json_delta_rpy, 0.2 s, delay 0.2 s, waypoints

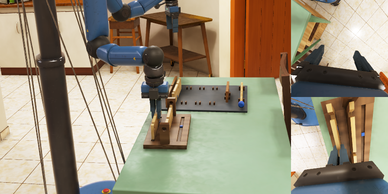R 223 -473 72, 1 3 -100, 92 -39 -1, 9. L 555 358 208, 0 0 -100, 0 100 0, 94. Base. Camera -169 -1976 705, 22 91 -34, 97 -25 -6

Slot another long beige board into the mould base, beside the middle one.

{"right": {"position": {"x": -0.5, "y": -1.9, "z": -8.0}, "rotation": {"roll": -0.2, "pitch": -0.1, "yaw": 0.0}, "grip": 0.00}, "left": {"position": {"x": 0.0, "y": 0.0, "z": -0.3}}, "base": {"forward": 0.2, "left": 0.5, "turn_left": 0.0}}
